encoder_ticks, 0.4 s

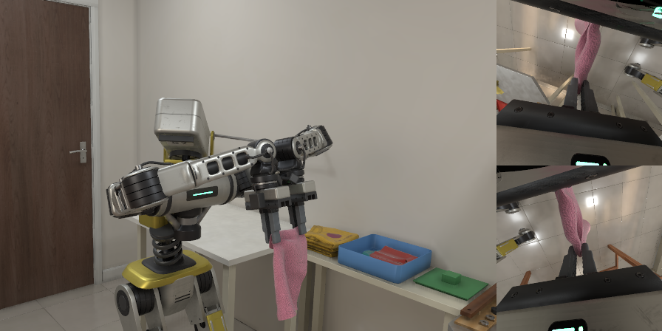R joints 108 23 -81 97 94 -99 -15, 448 -51 311, 25 0 -97, 97 0 25, 12. L joints 126 23 -103 98 108 -83 -18, 447 51 311, 26 0 -96, -96 0 -26, 8. Torso joints 398. Base. Camera 1131 -816 649, -70 69 -16, 70 72 4
3278,2309,1122,3155,3121,916,1876,12,3479,2306,878,3166,3278,1105,1843,8,398,0,0,2048

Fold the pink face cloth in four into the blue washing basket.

3279,2310,1122,3157,3121,916,1879,8,3480,2307,879,3167,3278,1104,1843,6,398,-87,0,2047
